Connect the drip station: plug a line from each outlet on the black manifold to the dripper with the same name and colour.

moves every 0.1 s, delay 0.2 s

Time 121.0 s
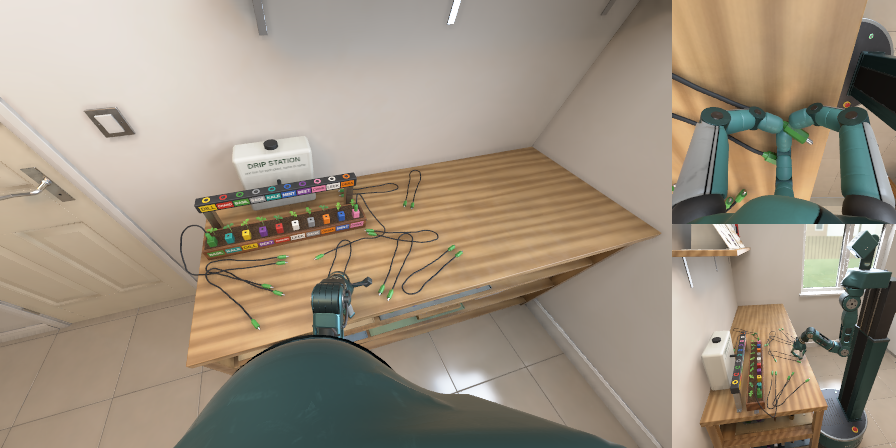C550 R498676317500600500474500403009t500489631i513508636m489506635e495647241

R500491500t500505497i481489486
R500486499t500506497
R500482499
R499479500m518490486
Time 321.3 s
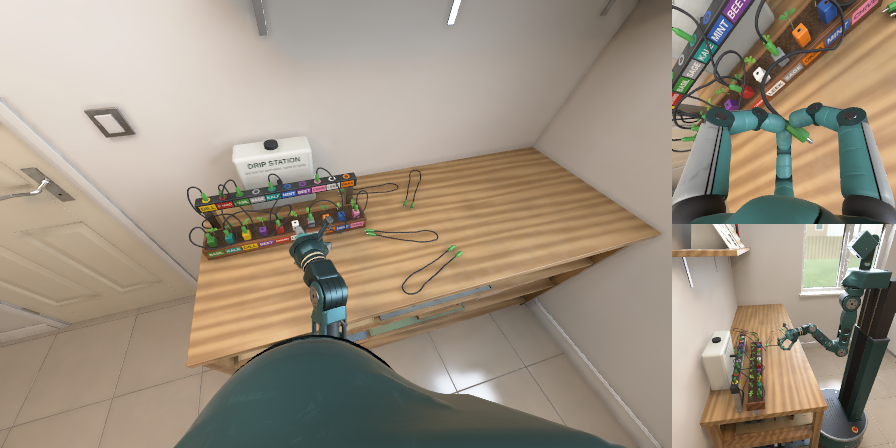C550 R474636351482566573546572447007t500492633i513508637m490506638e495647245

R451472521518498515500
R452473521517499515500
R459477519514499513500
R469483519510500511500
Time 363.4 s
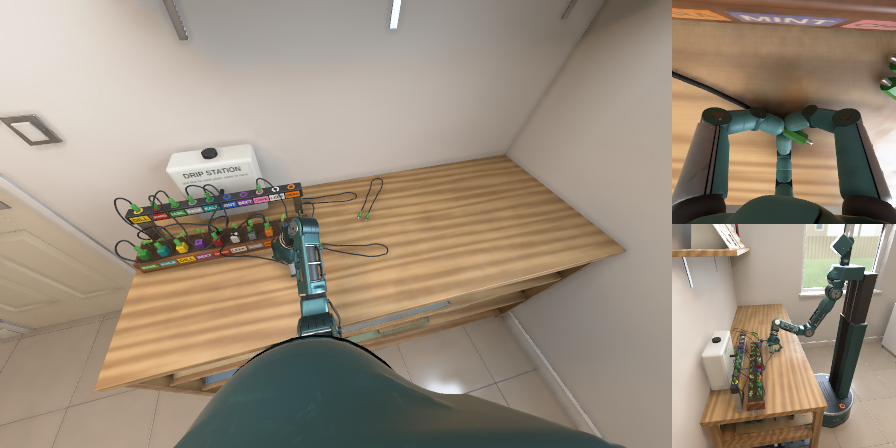C550 R459676353500600500597500477008t500491630i509505635m485509635e487637286

R500496500t500504499i482490486m518490488
R500491500t500505498
R500486500i482489485m519489487
R500482500i481489484
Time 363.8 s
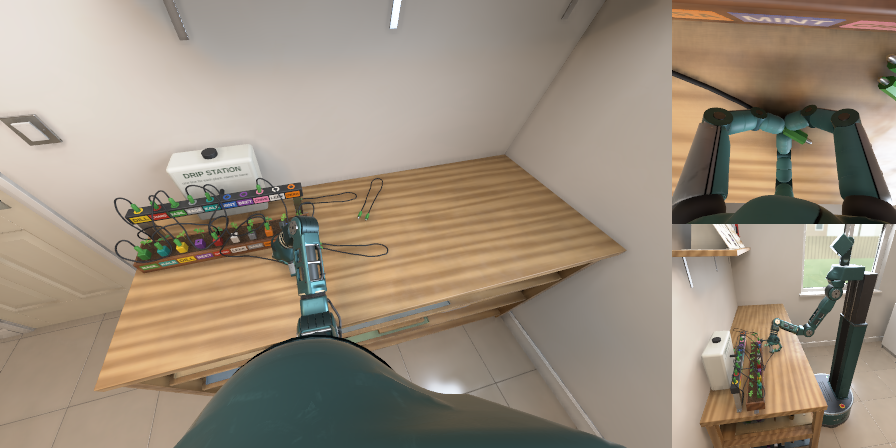C550 R459674353500600500597500477007t500491632i509505637m485509636e487637287

R500478500t500506496
R500482500m520489486
R500491500i480489483
hold
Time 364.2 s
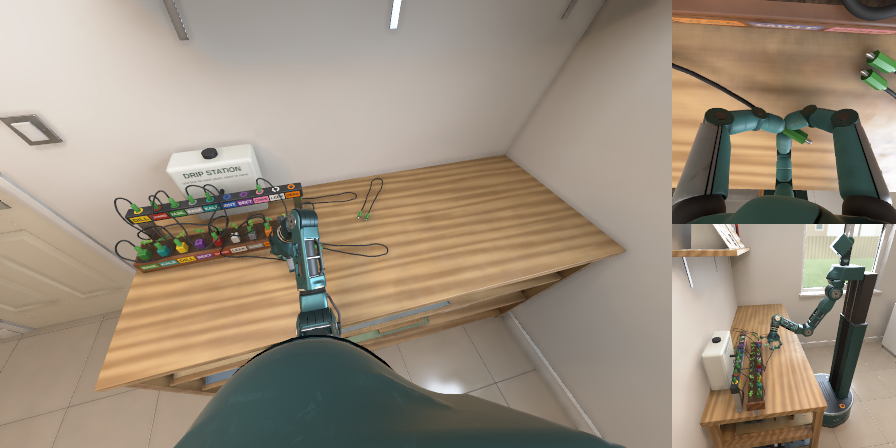C550 R459666353500600500597500477007t500492632i509505637m485509637e487636289

hold
R500486504512503505500
R500471508523506511500m520488485
R501463510528509514500
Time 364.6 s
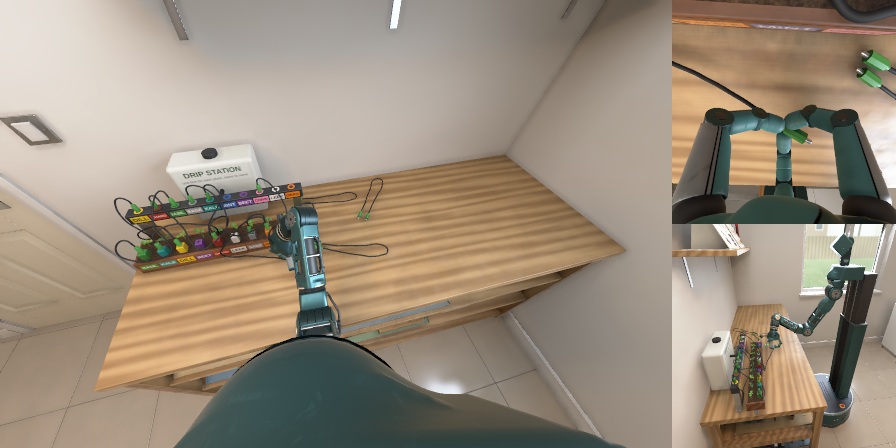C550 R459665353499600502597501476007t500492633i509505637m485509637e487635289

R501462512528511516500
R500461514527511517500
R500460516526512519500
R500459517525512521500
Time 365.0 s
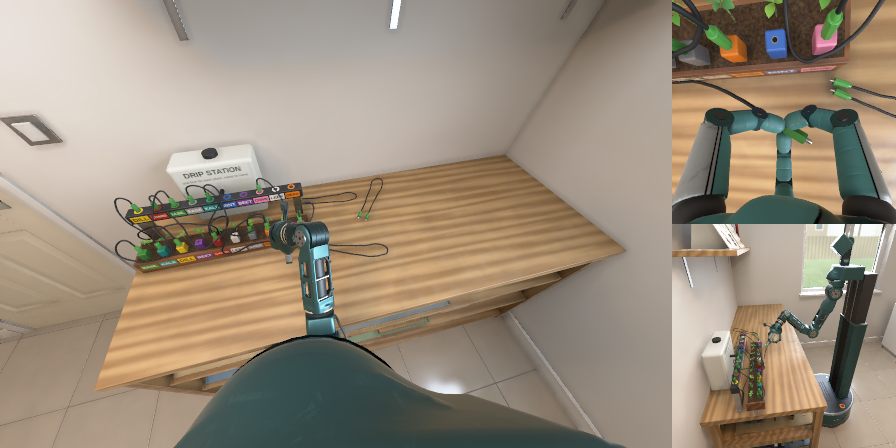C550 R459649359482589542590532470007t500492633i509505637m485509637e491641278

R500458517524513522500
R500458520522514523500
R499459525521514524500
R499463533519515525500
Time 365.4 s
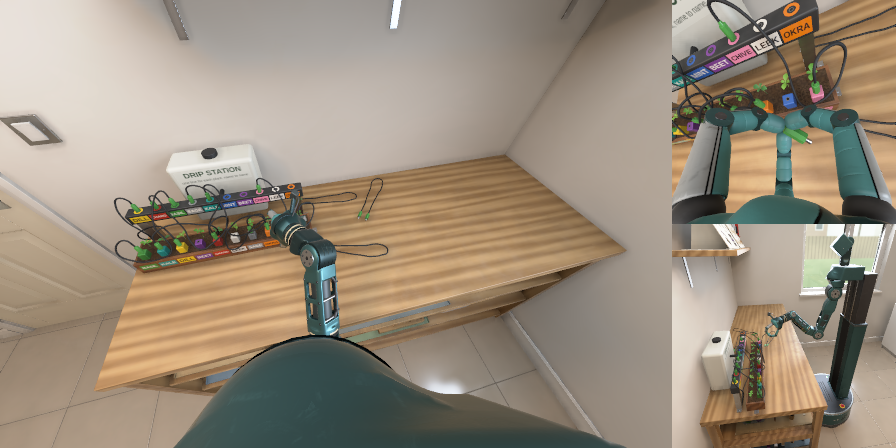C550 R458630367470561573569567473007t500492633i509505637m485509637e493645267

R499469541516516526500
R499479550512518525500
R499489556508519523500
R498498557503519521500
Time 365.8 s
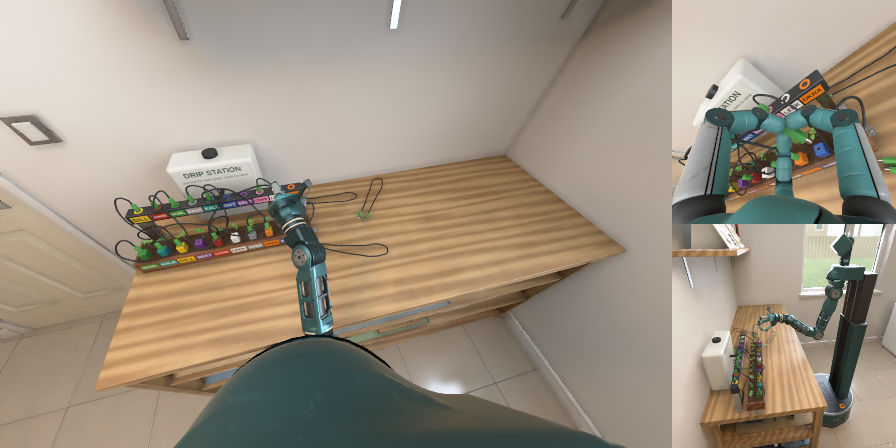C550 R458615382472529591534592481007t500492633i509505637m485509637e491645267

R499505555500519517500
R499509546497517512500
R499510536496513507500
R499509527496508503500
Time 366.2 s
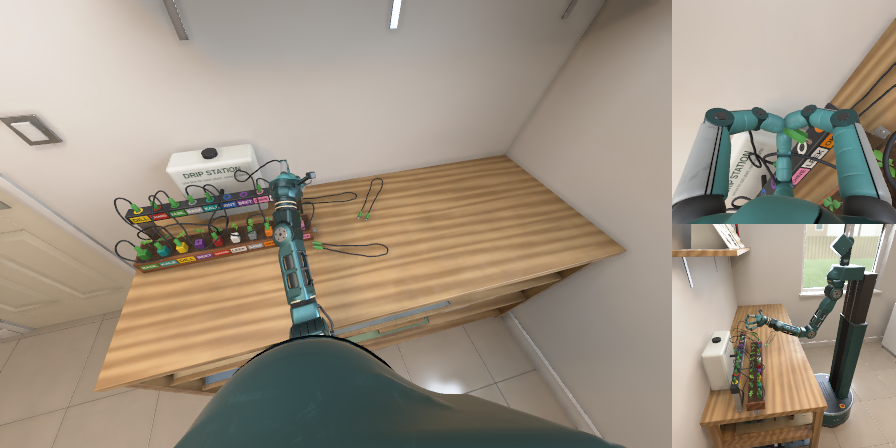C550 R458614406491520598502598480007t500492633i509505637m485509637e484638283

R499507519496505501500
R499504510
hold
hold
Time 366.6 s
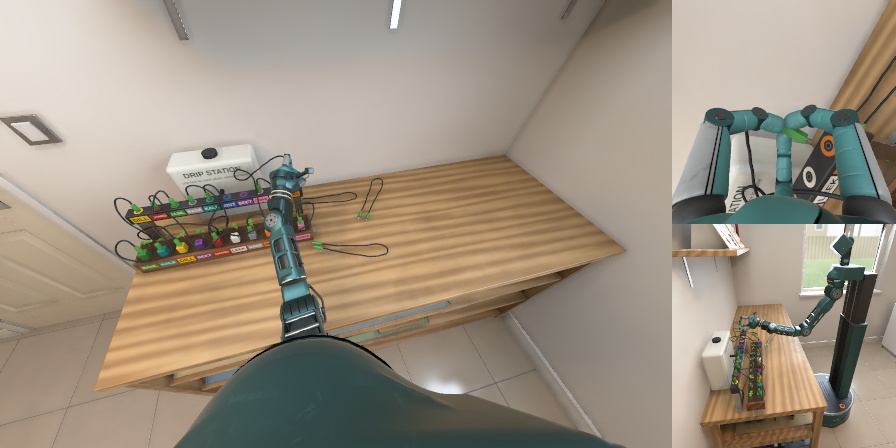C550 R458618416501526597494597474007t500492633i509505637m485509637e478631294

hold
R500504501500500501500
R500509503
R500510504
R500510504
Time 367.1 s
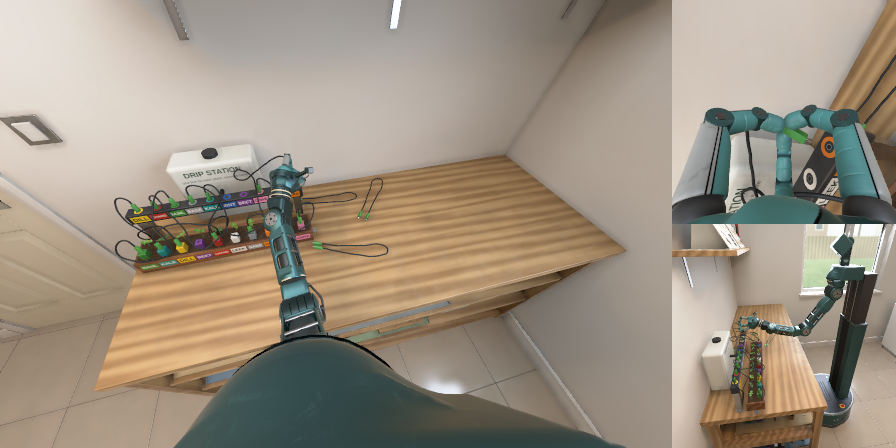C550 R458619417501526597494596474007t500492633i509505637m485509637e478630295

R500510502
R500510500
R500509500
R500508500
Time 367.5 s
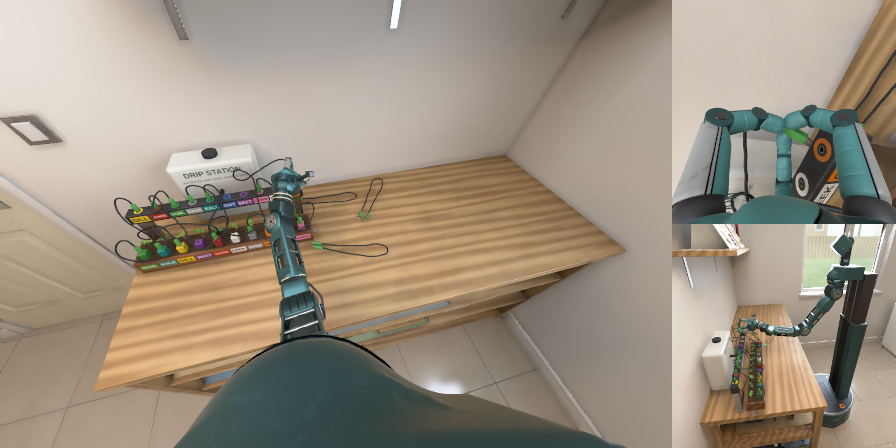C550 R458623418501526597494596474007t500492633i509505637m485509637e478630295

R500506500
R500506499
R500507496
R500507492t500507495
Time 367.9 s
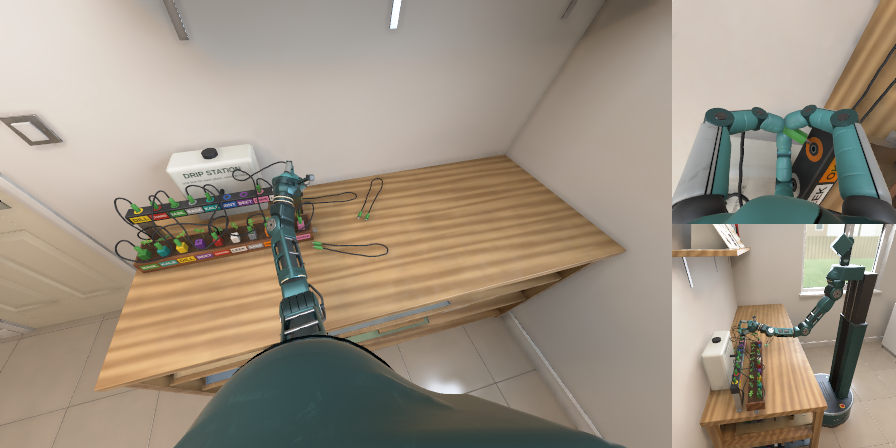C550 R458626418501525597494597475007t500491633i509505638m485508637e478630296

R499508490499500500500
R499508490
R500509489i479488482m521488484
R500511487
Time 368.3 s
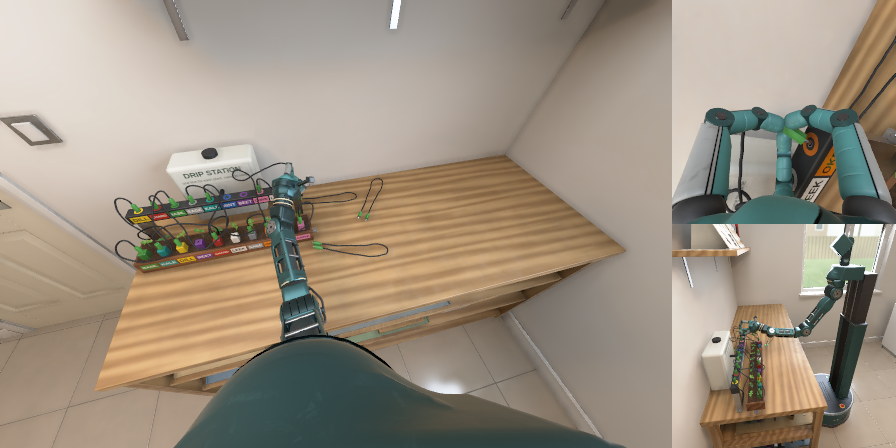C550 R458626416501525597493597475007t500491634i508505638m485509637e478631294

R499515489t500508494i479488481
R499519491i479488480m522487482
R499523493
R499525494
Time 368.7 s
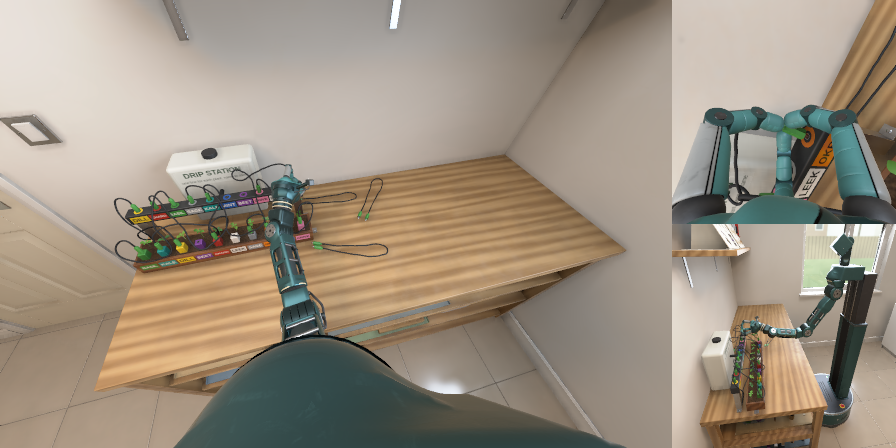C550 R458626413501524597492597477008t500491634i508505640m485509639e478633291

R499525495
hold
hold
hold
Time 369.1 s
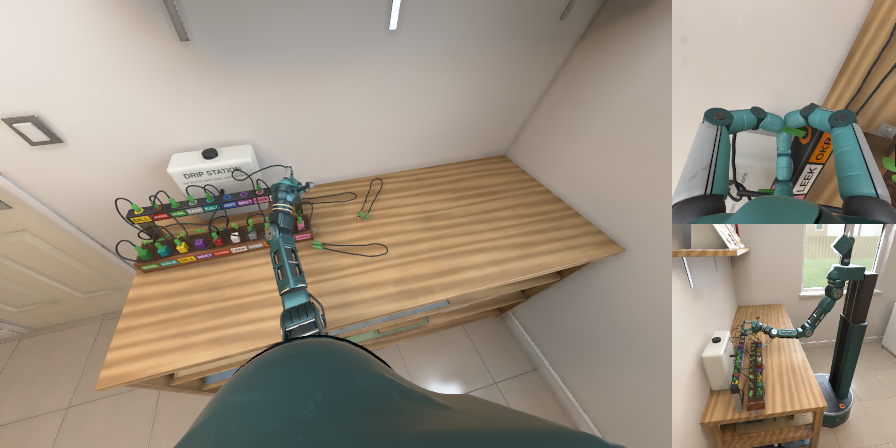C550 R458626413501522598492597478008t500490633i508505640m485509640e478633291

R499521499
R499522501
R499524501
R499526502
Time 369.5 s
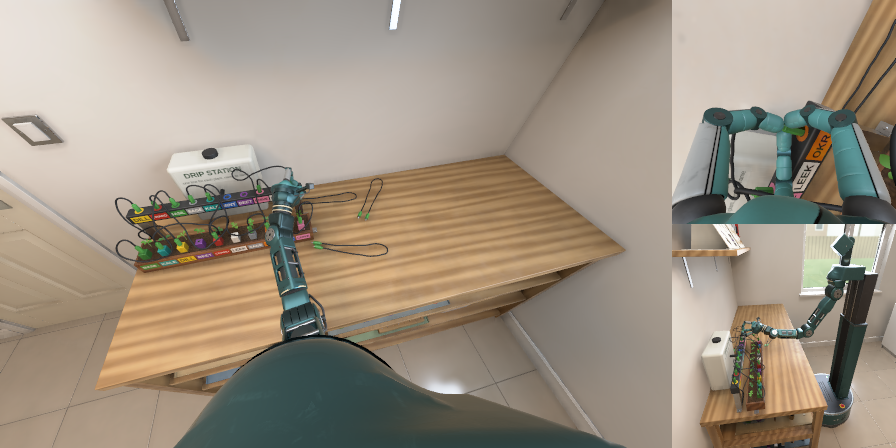C550 R458627412501522597492597478008t500490633i508505640m485509640e479634291

hold
hold
R499517501
R500509500
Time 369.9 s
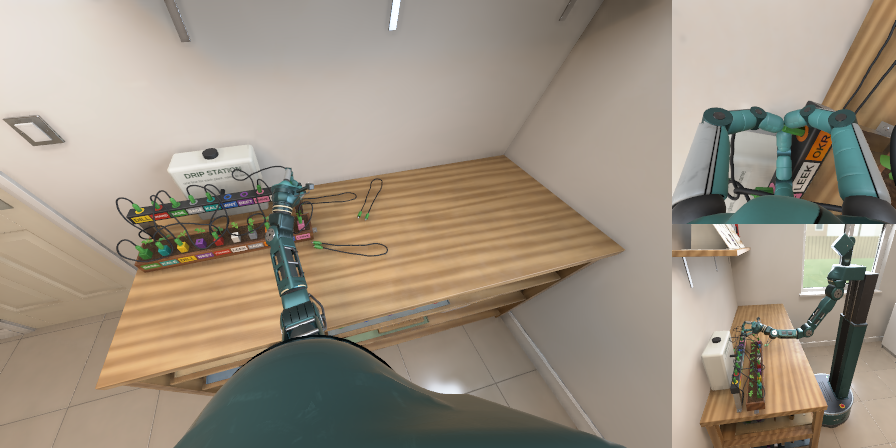C550 R458627413501522598492597479008t500490633i508505640m485509640e478633292

R500503500
R500499500
R500499499t500504498i485492485m517490485
Rt500495502i499499493m507496492
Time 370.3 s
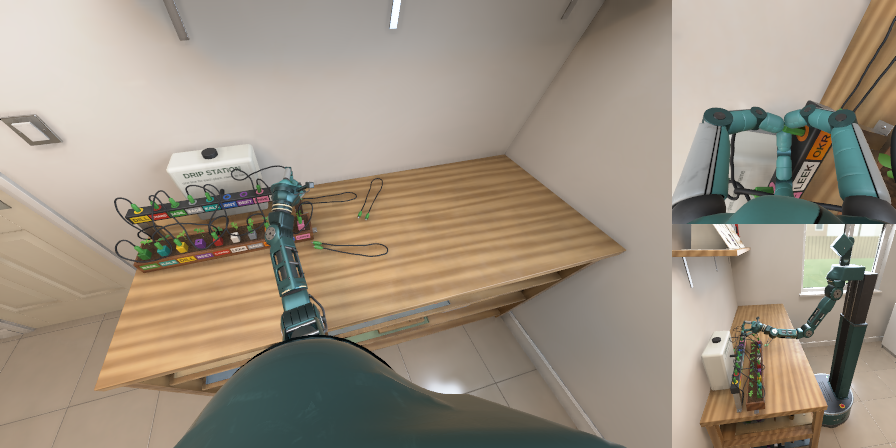C550 R458627412501525597493597475008t500491632i508505640m485509640e479634290

Rt500489504i508505496m499501496
R501499499t500488505i509505497m498501496
Rt500487506i508505498m498501497
Rt500489505i504502500m498501498
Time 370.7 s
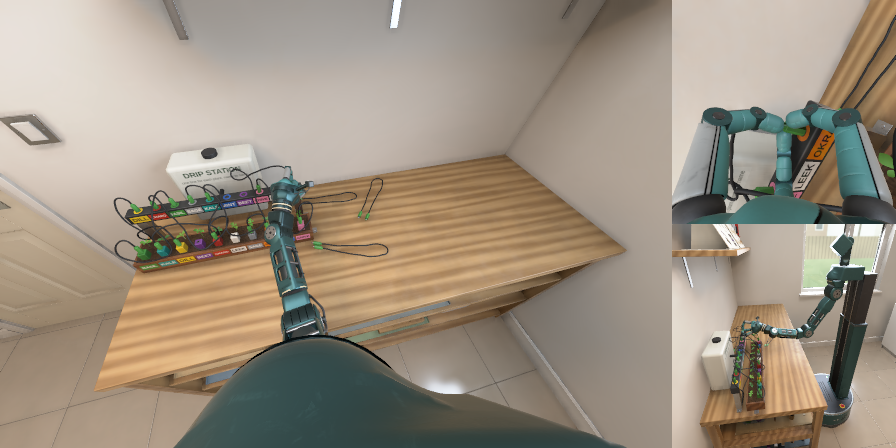C551 R458627411501526597493596474012t500489632i511506638m484509639e479634289

Rt500491504
R500500500
R500499496t500498501
R500496492t500501500
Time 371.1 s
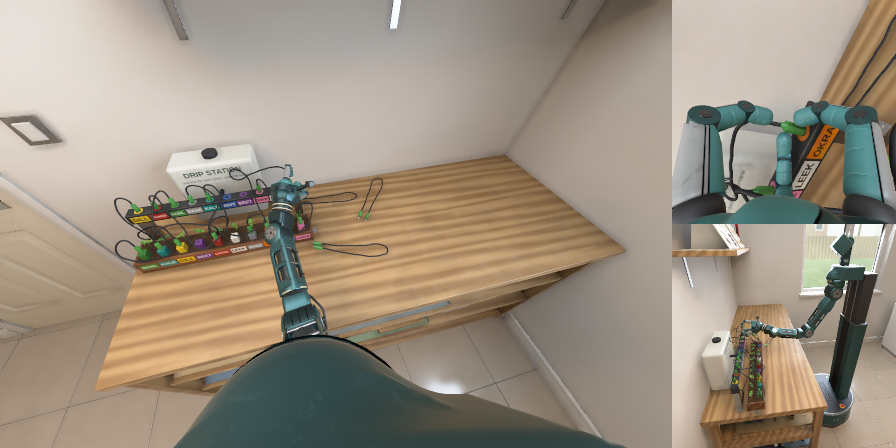C550 R458626411501526597493596474027t500476638i518510636m482511636e479634289

R499493486t500503499
R499490480t500505498m501500500
R499487475m501500501
R500485471
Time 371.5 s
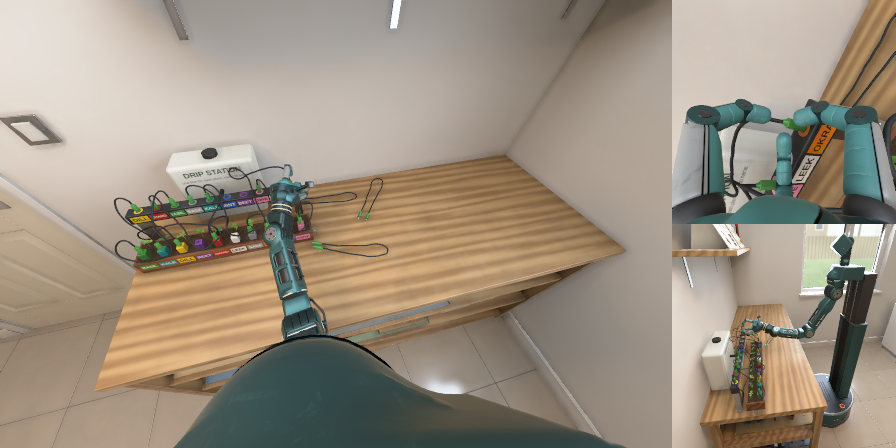C550 R458625408501526597493596474028t500476638i518510636m482511635e480636287

R500485471
R500487474
R500492484
hold
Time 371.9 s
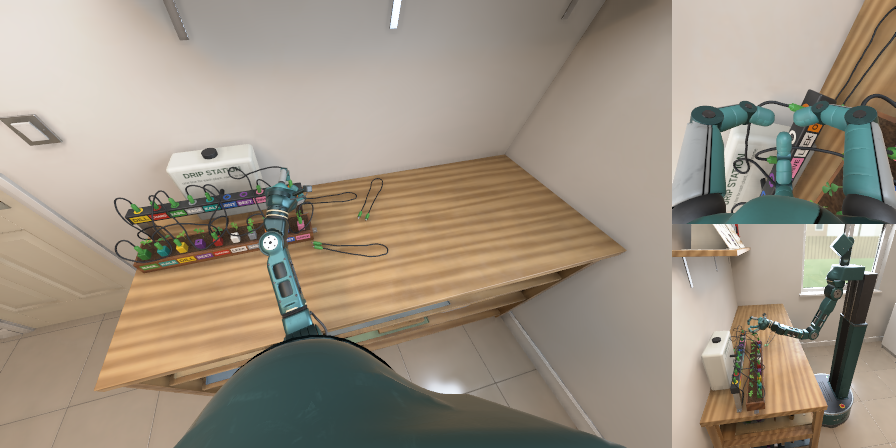C550 R458619397501526597493596474025t500479637i518510636m482510636e481640278

hold
hold
hold
R503500486502501488500
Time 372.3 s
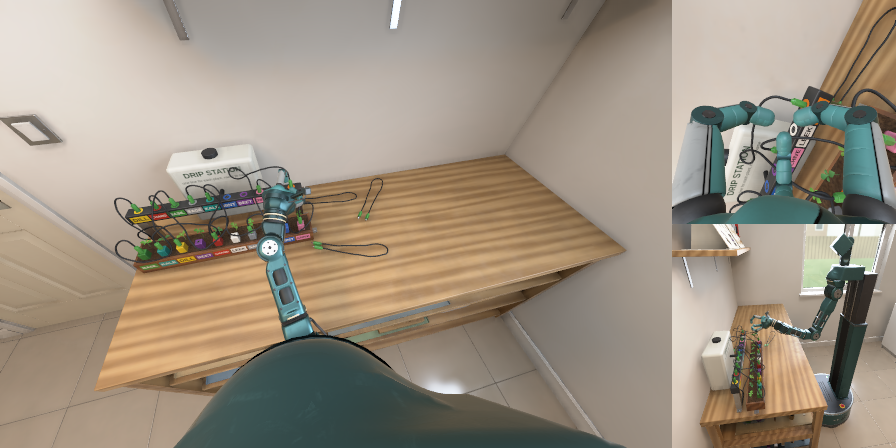C550 R458617392501526597493596474025t500479637i518510636m482510636e482641276

R506500473504502475500
R507500468506502468500
R506500470506502466500
R506501473505503465500
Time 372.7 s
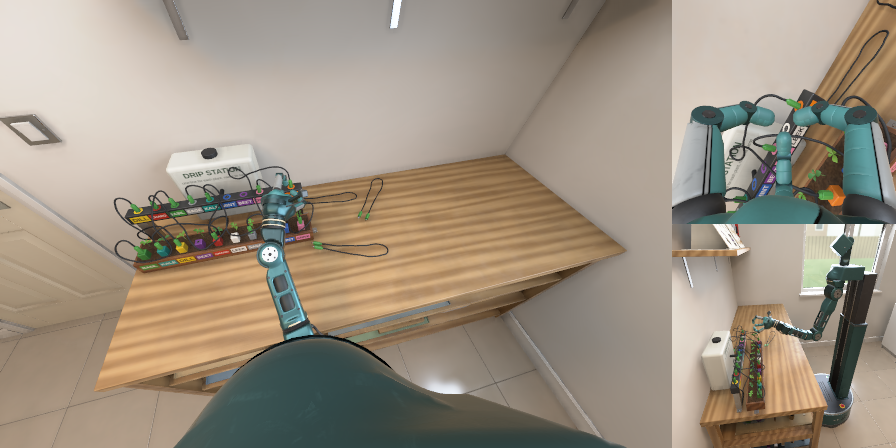C551 R460617387507523597510597477025t500479637i518510636m482510636e484643270

R506501475505504465500
R506502477506504466500
R506502478505504466500
R507503479505504466500
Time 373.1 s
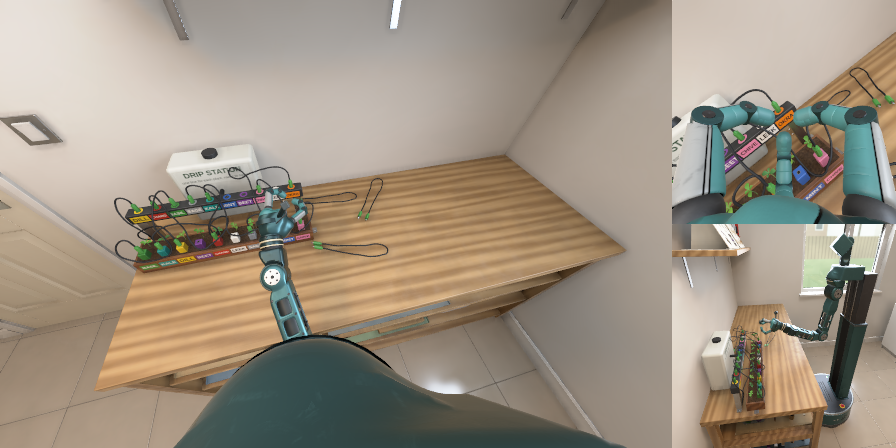C550 R463617375519508598556581482025t500479637i518510636m482510636e489646259

R508503480505505466500
R510505482505505465500
R511505483504505466500
R513506485504506466500
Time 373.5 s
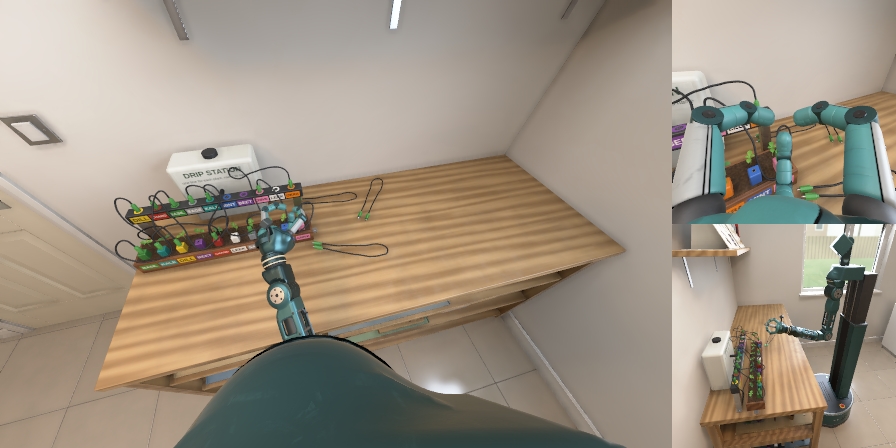C550 R466617366525489596587545483025t500479637i518510636m482510636e493647249

R514508487504506466500
R515509489503506466500
R515509491502506466500
R517510493502507466500
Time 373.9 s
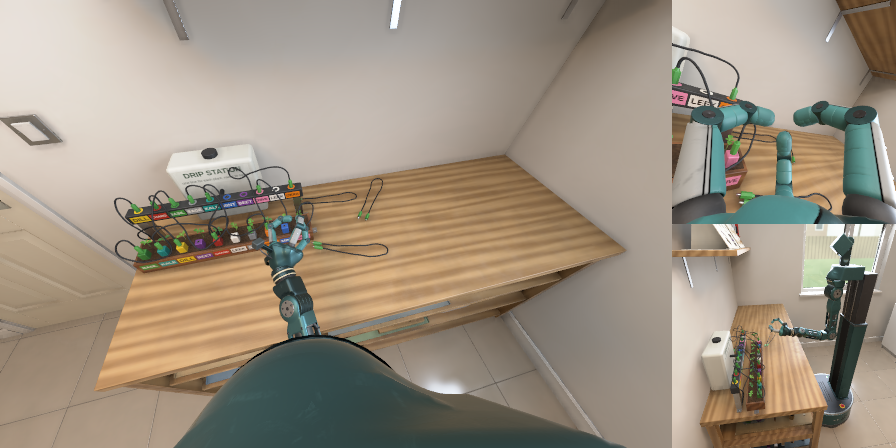C550 R471619359522471593597498476025t500479637i518510636m482510636e497647240

R517511495501507466500
R518511497500507466500
R518511498500506466500
R518511499499505466500
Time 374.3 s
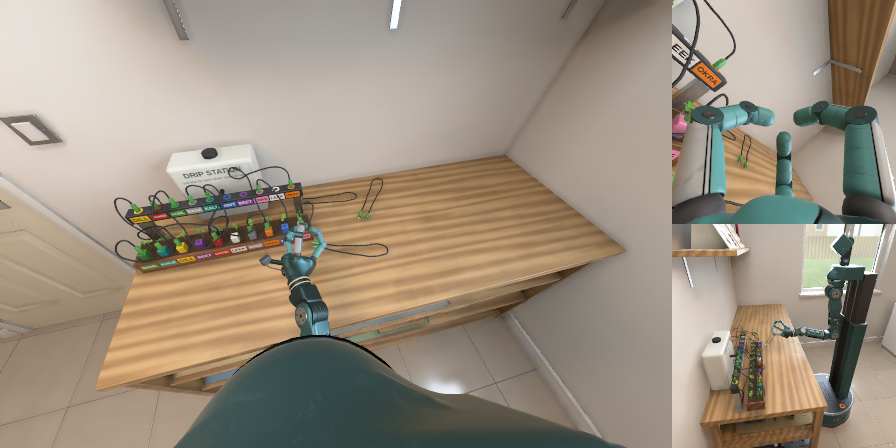C550 R477623356513459590581452467025t500479637i518510636m482510636e497646234

R518511501498505466500
R519511502497505465500
R519510502497504465500
R519510503496503466500
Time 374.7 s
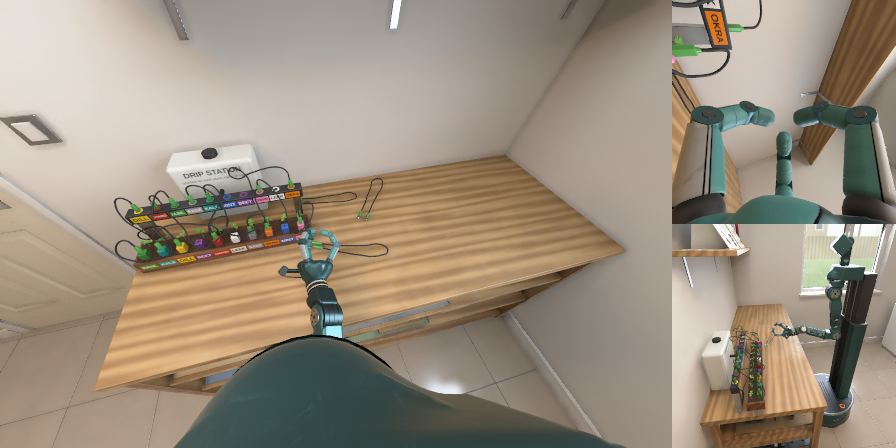C550 R484628355498457590545419463025t500479637i518510636m482510636e495646231

R519511503495502466500
R519510503494501466500
R519510503493501466500
R519510503491500466500
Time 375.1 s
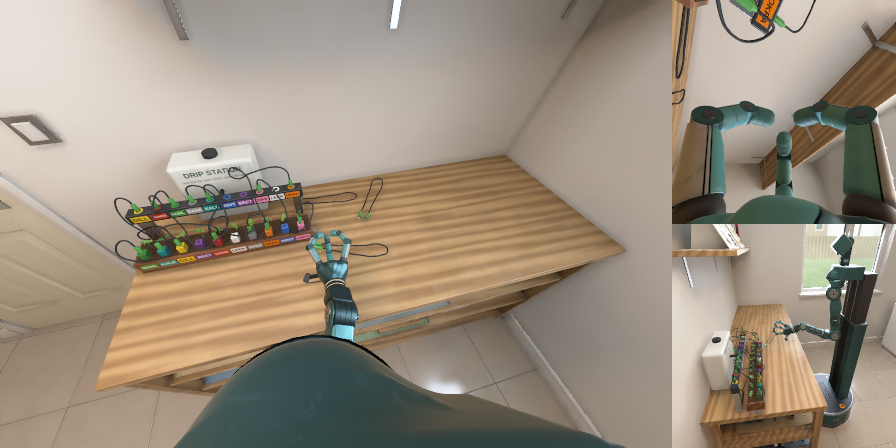C550 R492633356482468593497406467025t500479637i518510636m482510636e493646233

R519510503490499467500
R519510504489498467500
R519511504488498467500
R520511504487497468500
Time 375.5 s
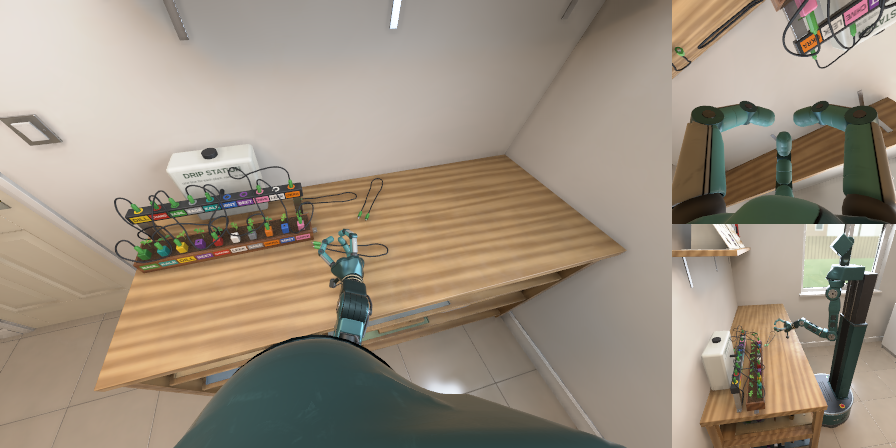C550 R500638358470492595451416477025t500479637i518510636m482510636e493647238

R521511504486496469500
R522512505483496470500
R522512505481496471500
R522513506479495473500
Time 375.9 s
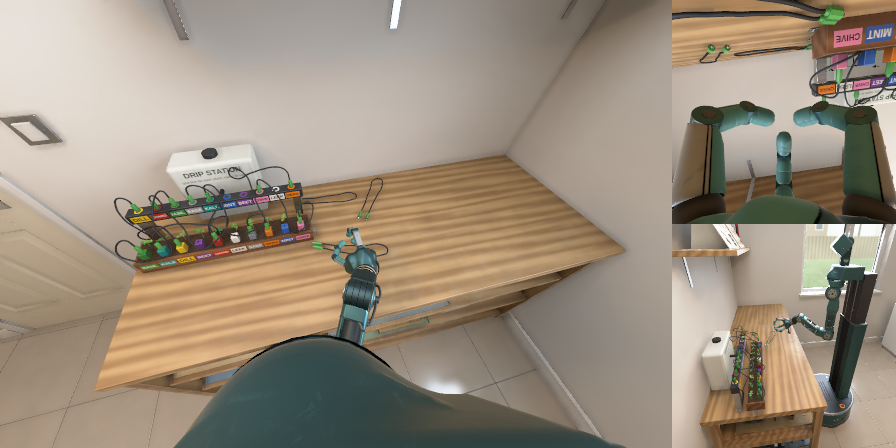C550 R508644359469525592418444487025t500479637i518510636m482510636e495647246

R523515506477495475500
R524516507474495477500
R524516507472495479500
R523517507469496483500
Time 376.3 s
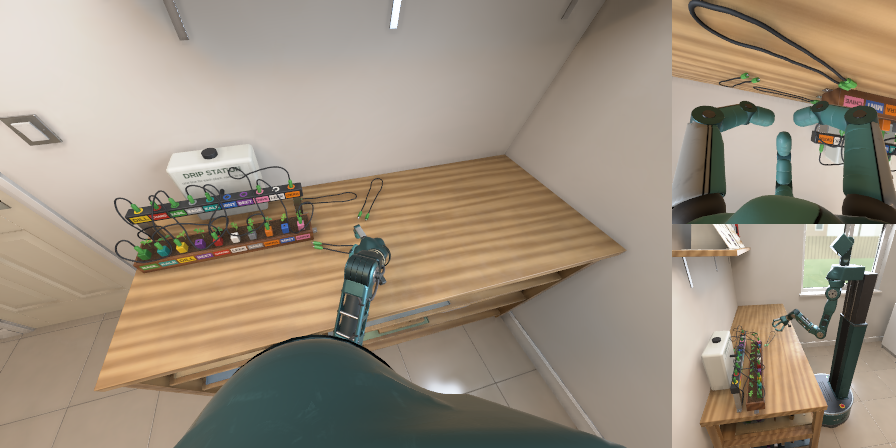C550 R518650361481561577403478492025t500479637i518510636m482510636e499646261

R522518507468497487500
R520516507468497491500
R516515506470498494500
R510511504477498497500
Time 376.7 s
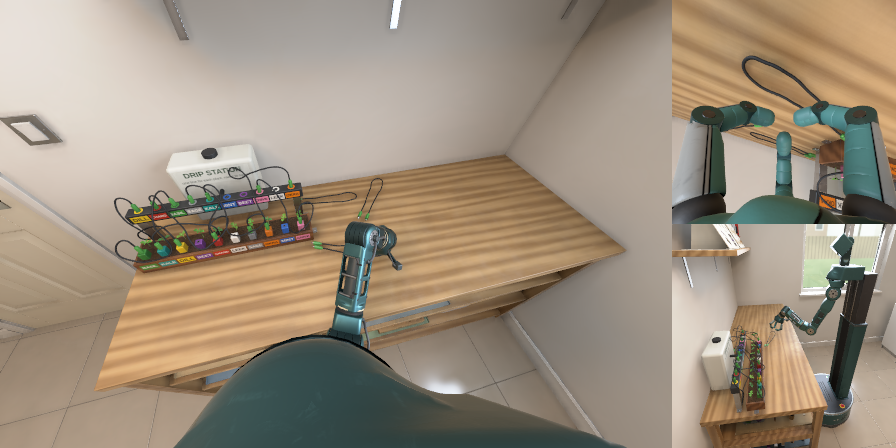C550 R529659363496591542400500490025t500479636i518510636m482510636e502640281

R505509502484499499500
R503508501489500500500
R501506500493500500500
R500504500496500500500
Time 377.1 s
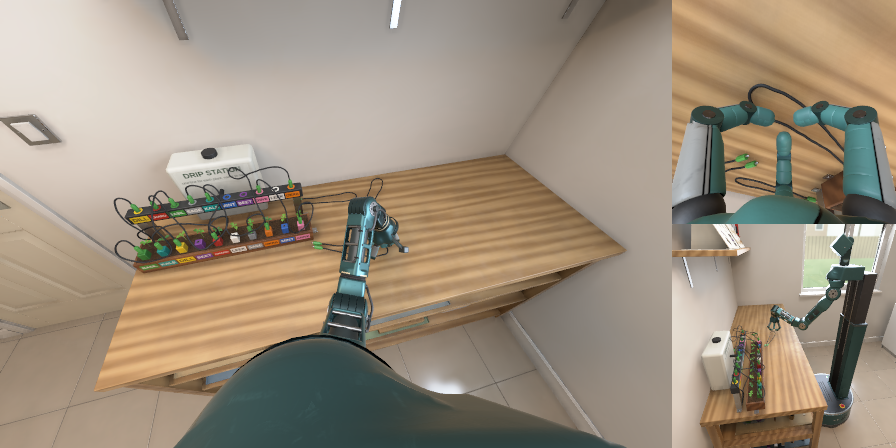C551 R534664364500600507401501487025t500479636i518510636m482510636e504630297

hold
hold
hold
R506509497501495500500
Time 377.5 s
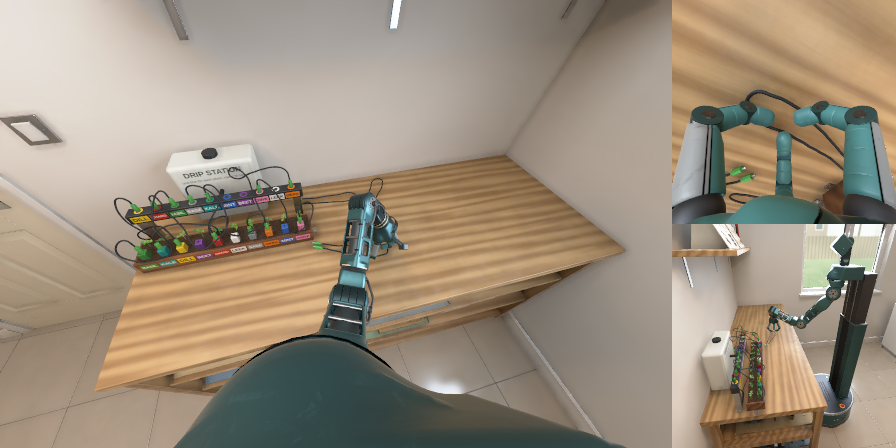C550 R534666364500600500401500487025t500479636i518510636m482510636e505628300

R511518494500490500500
R510519493
R506515496
R502512498
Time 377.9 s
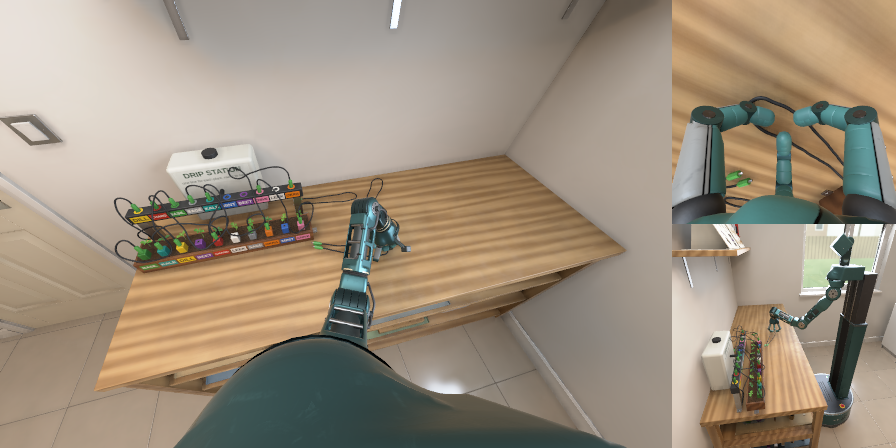C550 R537670362500600500402500480025t500479636i518510636m482510636e506630297

R500509500
R500505500
R499504500
R499504500500499501500
